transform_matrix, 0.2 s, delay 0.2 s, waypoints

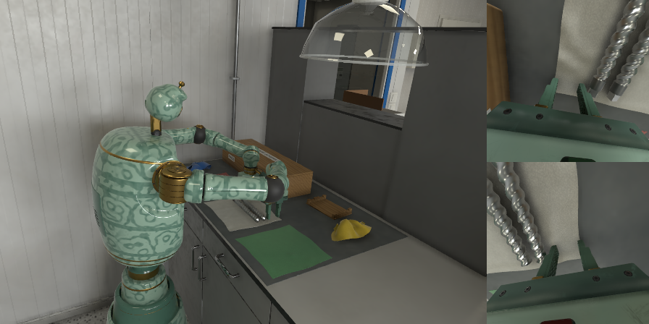R 544 -109 915, 0 -1 -100, 100 1 0, 38. L 546 112 916, 0 0 -100, -100 -2 0, 38. Base. Camera -233 -1199 1644, 46 82 -34, 88 -47 5
right matrix: -0.011 1.000 0.002 0.544 1.000 0.011 -0.010 -0.109 -0.010 0.002 -1.000 0.915; gripper: 0.038
left matrix: 0.017 -1.000 0.002 0.546 -1.000 -0.017 -0.002 0.112 0.002 -0.002 -1.000 0.916; gripper: 0.038
base: 0.000 0.000 0.000

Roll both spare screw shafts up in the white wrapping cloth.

right matrix: -0.011 1.000 -0.009 0.543 1.000 0.011 -0.001 -0.109 -0.001 -0.009 -1.000 0.911; gripper: 0.032
left matrix: 0.012 -1.000 0.004 0.547 -1.000 -0.012 -0.002 0.111 0.002 -0.004 -1.000 0.911; gripper: 0.032
